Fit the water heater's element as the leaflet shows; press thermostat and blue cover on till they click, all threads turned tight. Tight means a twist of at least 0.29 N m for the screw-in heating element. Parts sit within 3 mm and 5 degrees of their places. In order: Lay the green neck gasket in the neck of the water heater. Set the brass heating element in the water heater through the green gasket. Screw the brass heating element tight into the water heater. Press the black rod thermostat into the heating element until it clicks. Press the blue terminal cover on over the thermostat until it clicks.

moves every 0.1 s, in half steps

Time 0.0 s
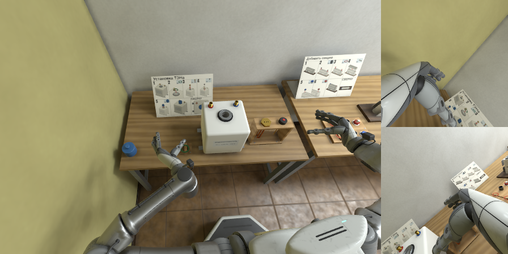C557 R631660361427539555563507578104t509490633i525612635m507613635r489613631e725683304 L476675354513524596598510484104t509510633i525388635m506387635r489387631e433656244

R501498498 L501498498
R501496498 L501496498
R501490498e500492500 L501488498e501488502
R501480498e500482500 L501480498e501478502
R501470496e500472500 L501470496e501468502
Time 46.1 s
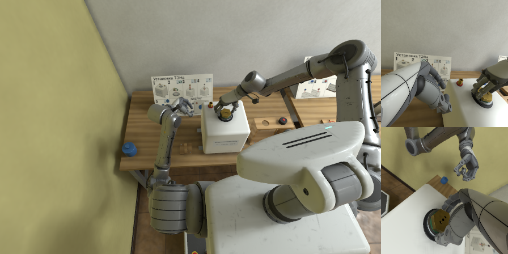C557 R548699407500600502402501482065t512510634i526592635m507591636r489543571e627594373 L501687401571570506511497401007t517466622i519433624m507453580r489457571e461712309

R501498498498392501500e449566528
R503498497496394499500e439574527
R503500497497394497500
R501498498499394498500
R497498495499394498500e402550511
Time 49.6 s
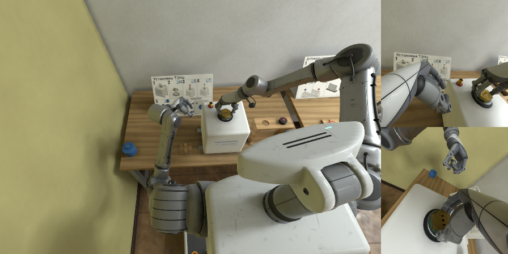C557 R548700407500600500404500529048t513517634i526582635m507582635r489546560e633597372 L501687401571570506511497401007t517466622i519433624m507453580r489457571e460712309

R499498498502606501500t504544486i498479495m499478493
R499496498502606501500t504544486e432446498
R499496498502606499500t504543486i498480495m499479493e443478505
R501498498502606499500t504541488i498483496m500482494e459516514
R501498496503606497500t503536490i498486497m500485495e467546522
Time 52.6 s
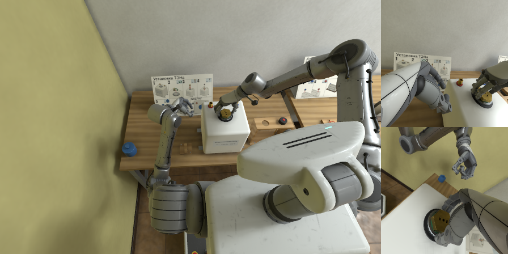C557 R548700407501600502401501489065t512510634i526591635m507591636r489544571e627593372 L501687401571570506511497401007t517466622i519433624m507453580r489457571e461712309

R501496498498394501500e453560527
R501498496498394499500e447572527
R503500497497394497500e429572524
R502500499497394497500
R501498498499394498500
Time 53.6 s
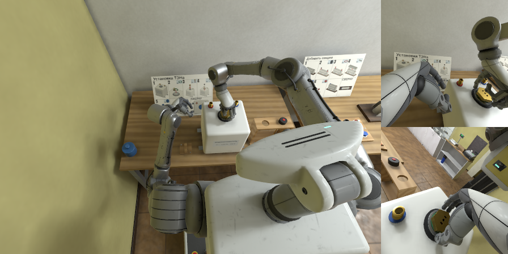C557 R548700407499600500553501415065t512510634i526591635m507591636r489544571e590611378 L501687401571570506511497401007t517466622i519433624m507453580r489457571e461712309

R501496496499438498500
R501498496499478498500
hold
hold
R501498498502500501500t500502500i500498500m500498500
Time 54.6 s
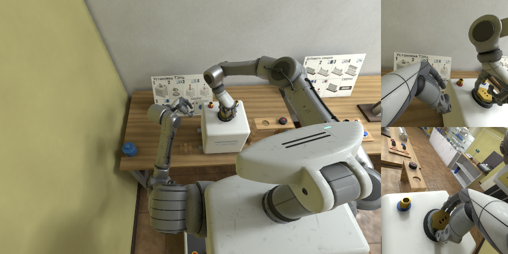C557 R548699407500600501566500425051t513517634i526583636m507584636r489544571e586609377 L501687401571570506511497401007t517466622i519433624m507453580r489457571e461712309

R503498497500520500500t501516498i499492499m500492498r500500499
R503500497500532500500t503534491i498483496m499483494r500500497
R502500499500560500500t505547484i498477494m499477492
R503500497499590502500t505545484r500500497
R503498497501602502500t505546484i498475494m499476492r500500497e570514511
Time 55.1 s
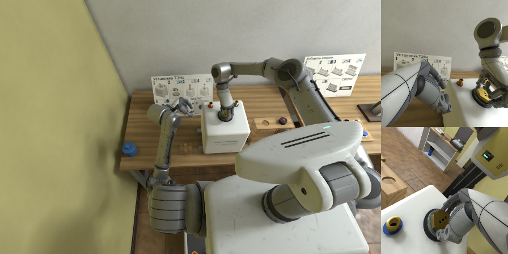C557 R548699407500600501525500403047t513518634i526582635m507582635r489544568e593613378 L501687401571570506511497401007t517466622i519433624m507453580r489457571e461712309

R503498497499604502500t505546484r500500497
R503500497499604502500t505546484r500500497
R503500497501604502500t505547483i497476494r500501497
R503500497501604502500t505546483i497477494r500501497e596478489
R502500499499604504500t505545484m500478492r500501497
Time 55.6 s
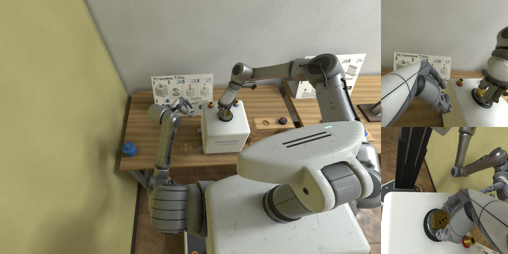C557 R548700407501600501426501433047t513518634i526581635m506582635r489545563e618609378 L501687401571570506511497401007t517466622i519433624m507453580r489457571e461712309

R502498499499604504500t504544485i498478495m500478493
R503498497501604502500t504544485r500501498
R501500496501604502500t504544485
R501500496501604502500t504543486r500502499
R501498496501602502500t504542486i497479495m499479493
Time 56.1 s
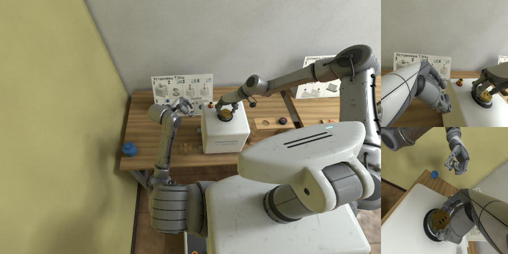C557 R548700407500600500403500525047t513518634i527581635m508582635r489547560e633598372 L501687401571570506511497401007t517466622i519433624m507453580r489457571e461712309

R499498496501602502500t504541487
R499498498502604501500t504541487e436442497
R499498498502604501500t504541487e437468504
R501498498502604499500t504541487i498480495e459508512
R501498498502600499500t504541487e466532518
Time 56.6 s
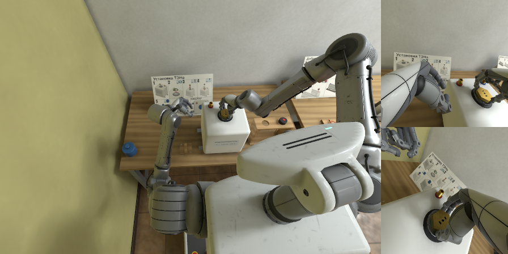C557 R548700407499600500467500595047t513517634i526580635m508581635r489547560e622588372 L501687401571570506511497401007t517466622i519433624m507453580r489457571e461712309

R501498496501582498500t504541488m498481494
R502498494501562496500t504541488i497482496m498481494
R502498494503546497500t504540488
R501500496502534499500t504540488
Rt504540488
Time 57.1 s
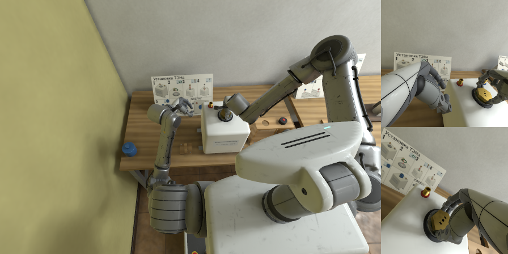C557 R548700407499600500511500599048t513517634i527580635m508583636r489547560e613590374 L501687401571570506511497401007t517466622i519433624m507453580r489457571e461712309

R501500496501508498500t504540488
Rt505540488m498479493
R501498496500506500500t505540488
Rt505540488
Rt505540488m498478493
Rt505540488
Rt505540488 Lt499503504i499495505m499500505r500500501
Rt505540488 Lt497515511i498481512m499498521r500502514
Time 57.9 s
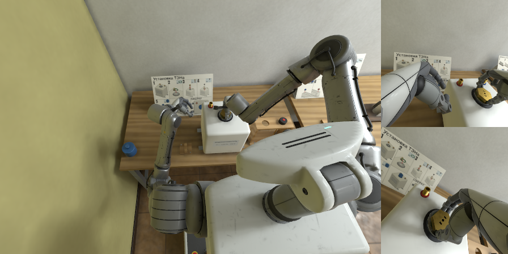C557 R548700407500600500512500599048t513517634i527580635m509583636r489547560e612590374 L501687401571570506511497401008t517466623i518432625m507453581r489457571e461712309

Rt505540488 Lt494531513i501467512m498476545r498489542
Rt506540488 Lt493537507i506465505m497442548r498458557
Rt506540488 Lt495530500i507476499m500445531r498432543
Rt506540488 Li506488498m502463509r500441518
Rt506540488m497478493 Lm502482500r502469501
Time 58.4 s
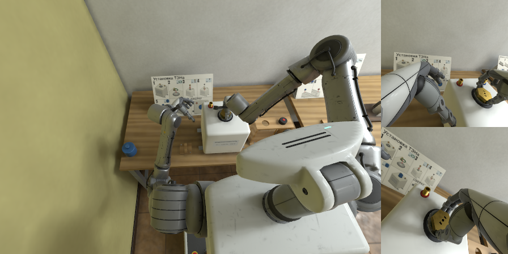C557 R548700407500600500512500599048t513517634i527580635m509583636r489547560e612590374 L501687401571570506511497401099t509508634i524389635m505397635r487397633e461712309

Rt506540488 Li501498500r501489498
Rt506540488
Rt504527494i498488498m498485496 L495500496500498500500
Rt501507499i500497499m500496499 L472510488500490500500
Rt500499500i500501500m501500500 L448522480500482500500
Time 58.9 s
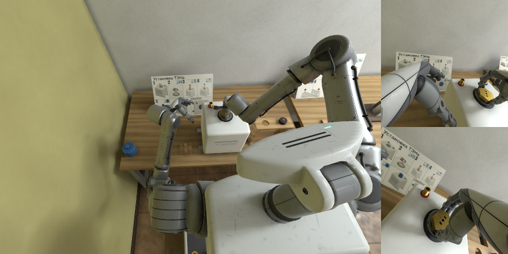C557 R548700407500600500512500599049t513517634i527580636m508584636r489547560e612590374 L498688401571570508514497401104t509510633i525388635m506387635r488387631e460713307

Rm500501500 L426532474502476501500
R501490496t500499500i499501500 L412536472502472501500
R503466497500498500500m499500500e503472490 L408538471500472500500
R515446498500492500500t500497500i500503500m500502500 L411540470499472502500
R549446497500486500500t499495500i500506500m499506500r500498504 L411540470499470502500
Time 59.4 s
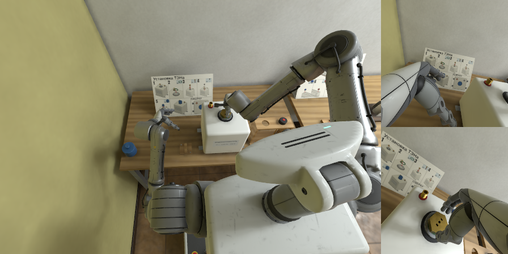C557 R549693407500600500511500599053t513515634i527583635m508586636r489547560e614585372 L474698395566570526538497408104t509510633i525389635m506387635r488387631e458717288

R580460497500482500500t499493500i499509500m499509500r500497507 L413540470500470500500
R598480498500482500500t499493500i499510500m499510500r500497507e626510472 L415538471499470502500
R606494498500484500500t499493500i499509500m499509500r500499506e641538468 L412540472499470502500
R608500498500484500500m499505500r500499504e634536456 L412542474500470500500
R606500498500484500500m500501499r500500503e623526444 L410540472500470500500
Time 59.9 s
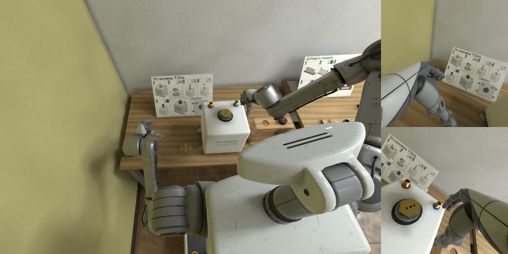C557 R574688406500600501495499600077t511505634i526597636m507599636r489544569e647587362 L449710388557570543563497422104t509510633i525389635m506387635r488387631e460719273

R605498495500484500500i500501500m500499499e617528434 L409540469499470502500
R603498495498484501500r500500501e607528427 L410540472499470502500
R605498495498486501500m500499500e598528421 L410542472500470500500
R606498498500486500500e582520421 L410540473499470502500
R604498497500484500500e572514418 L410542473499468502500e496496482
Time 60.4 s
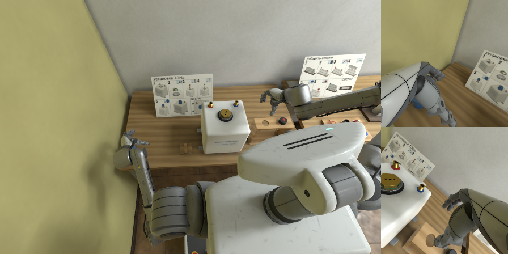C557 R603688406500600500480499598077t511504634i526597636m507598635r489543571e676593341 L423721381543571557581497442104t509510633i525389635m506387635r488387631e463720266

R602500497500484500500e561512419 L412546474500468500500e496498484
R602504497500484500500e551514425 L414548474500468500500e512504501
R599516496500482500500e540514436 L418554476499466502500e510502503
R590536497500480500500 L427566478499466502500e508502500
R571554499500482500500 L442574484499466502500e512504501
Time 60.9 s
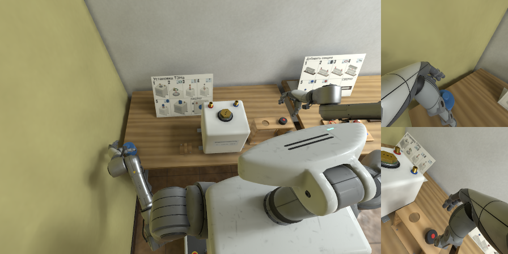C557 R628691405500600500465499594077t511504634i526597636m507597635r489543571e689597322 L401733375526571566594497466104t509510633i525389635m506387635r488387631e463720263

R537564500500484500500e510540503 L469576492500470500500e520506503
R509562498500488500500e505546514 L494568498502478501500e525506507
R501546496501494498500e500534515 L502548501501486502500e523506508
R501524498502498499500 L504526501499492502500e512504508
L502510499500496500500e507502506
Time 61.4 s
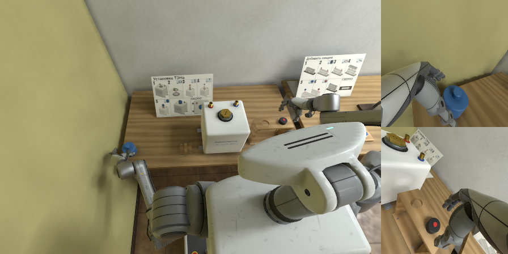C557 R636706405500600501454500589077t511504634i526597636m507597635r489543571e690606324 L395750374511571570599498486104t509510633i525389635m506387635r488387631e467721264

hold
R497496497500500500500
L498500499
R498498499
hold
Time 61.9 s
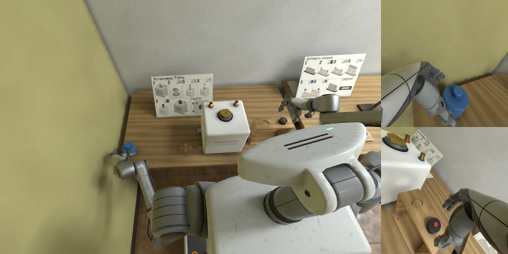C557 R635706405500600501454500589077t511504634i526597636m507597635r489543571e690606324 L395751374511571570599498487104t509510633i525389635m506387635r488387631e467721264

hold
hold
hold
R496520499t500502500i500498500m500497500 L500516516t501496500i500501500m500503500r500503500e491498512
R496542499t501505500i500495500m500494500 L501532534t501492500i500505500m500507500r500507500e481498524
R498552499t501509500i500492500m500491500 L504538540501500498500t502490500i500507500m500510500r500510500e480498528
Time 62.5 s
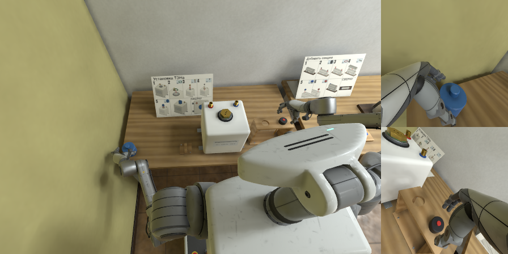C557 R635712405500600500454500589071t511507634i526594636m507593635r489543571e690610326 L395755379511571570599498487094t510504633i524395637m506392635r488392631e465720266

R499548498500498500500t502510500i500490500m500490500 L505536536t502490500i500506499m500511500r500511500e484496529
R499536496t502511500i500489500m500489500 L503526526t502490500m500511500r500510500
R499520496t502510500i500489500m500489500 L502516517t501494501i500505499m500511501r500510500
R499510498t502510500i500489500m500489500 L500508506t501494501i500507500m500505501r500506500
Rt501509500i500489500m500493500 Lt500499500i500510500m500499500r500506500
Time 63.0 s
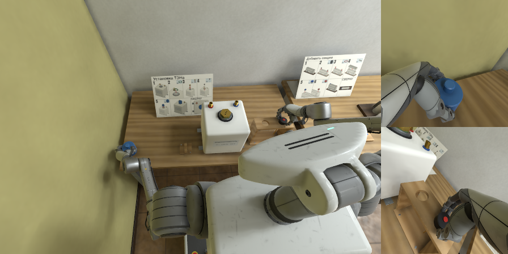C557 R635720405500600500453500588040t514521634i526577636m507577635r489543571e690617327 L396761384511570570599498487076t511496634i525403636m506403636r488406631e463720272

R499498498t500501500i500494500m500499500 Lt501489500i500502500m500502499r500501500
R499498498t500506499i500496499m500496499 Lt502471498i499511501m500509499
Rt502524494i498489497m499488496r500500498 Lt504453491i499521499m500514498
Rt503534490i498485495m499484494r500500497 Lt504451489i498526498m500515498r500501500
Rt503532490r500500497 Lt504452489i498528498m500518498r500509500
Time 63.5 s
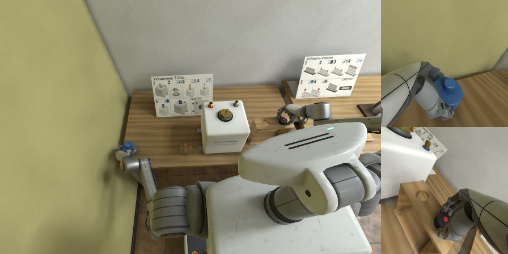C557 R635720405500600500453500588036t514523634i526575635m506576635r489543569e690617327 L396761384511570570599497487073t512491634i525403636m506402635r488406631e464720272

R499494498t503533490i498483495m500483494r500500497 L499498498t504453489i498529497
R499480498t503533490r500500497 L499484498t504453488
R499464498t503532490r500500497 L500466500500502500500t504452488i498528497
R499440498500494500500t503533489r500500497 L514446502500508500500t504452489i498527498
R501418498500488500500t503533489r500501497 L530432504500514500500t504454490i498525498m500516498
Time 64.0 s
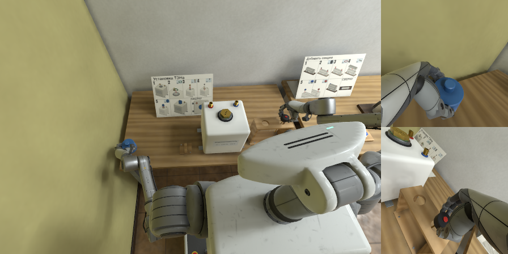C557 R635710405500600500451500587035t514523634i526574635m507576635r489544564e690611326 L398752385514571570599498483072t512492634i526404636m506404635r488410631e462719270

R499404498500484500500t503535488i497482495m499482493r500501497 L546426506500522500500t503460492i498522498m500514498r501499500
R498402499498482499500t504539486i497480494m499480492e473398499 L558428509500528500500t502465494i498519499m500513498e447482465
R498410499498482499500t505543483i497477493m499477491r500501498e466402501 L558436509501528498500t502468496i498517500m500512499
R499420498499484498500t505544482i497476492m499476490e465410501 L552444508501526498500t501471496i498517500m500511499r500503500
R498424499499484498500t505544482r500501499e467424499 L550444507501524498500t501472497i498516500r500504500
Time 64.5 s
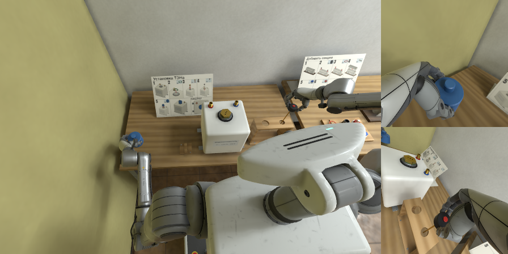C557 R635687405500600501438499578035t514524634i526574635m507575635r489545561e685586323 L414735387529571565592497461073t512492634i526403636m507403635r489409631e451715262

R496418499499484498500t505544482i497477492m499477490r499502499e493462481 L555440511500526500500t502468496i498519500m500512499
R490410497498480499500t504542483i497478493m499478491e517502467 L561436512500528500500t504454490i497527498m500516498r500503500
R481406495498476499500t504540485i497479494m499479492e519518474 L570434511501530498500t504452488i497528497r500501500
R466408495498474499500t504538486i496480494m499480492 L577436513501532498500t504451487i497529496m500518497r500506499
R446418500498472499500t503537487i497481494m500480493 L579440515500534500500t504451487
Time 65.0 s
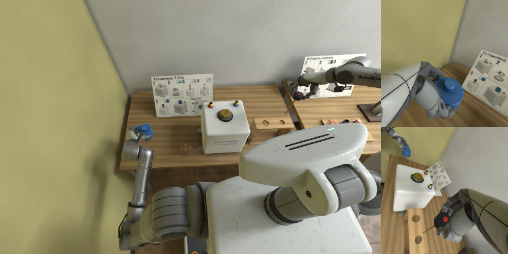C557 R630663405500600500423499564035t514524634i526574636m506576635r488547560e687584316 L433718390545571555579497439072t512492634i525404636m507404635r488410631e439710262

R427430501500472500500t503535488m500481493 L578444517500534500500t504451488
R413450501500472500500t503534488i498482494m500482493 L581448516501532498500t504453489i498527497m500517498r501503500
R407468500498474499500t503533489m499482493e461474554 L585448515501532498500t503459492i498522498m500515498r501502500
R403486499498478499500t503532490i497483495e453474560 L587450515501532498500t502466495i498518499m500512499r501501500
R403494499500480500500t503535489i497482495e453482560 L586452517501532498500t501471496i498515499m500510499r500502500
